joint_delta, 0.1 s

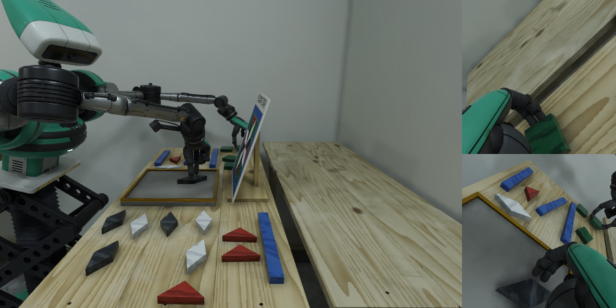R joints -62 141 68 93 131 -50 -55, 527 -51 843, 0 1 -100, -2 100 1, 43, tips 15 18 124, 24 76 126, 7 76 125, -10 41 64, -22 40 58. L joints 99 54 -89 67 85 -49 7, 701 363 829, 0 -1 -100, -99 14 0, 49, tips 15 -14 124, 24 -78 125, 7 -78 125, -10 -40 59, -21 -40 54. Torso joints 154. Base. Camera 652 -926 1155, -1 96 -27, 100 1 0

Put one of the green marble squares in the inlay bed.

R508475515508516450454499t500500500i500499500m500499500r500500501l500500500 L519511502546478475541485t501484498i500509499m500508498r500500499l500499498 B500500500
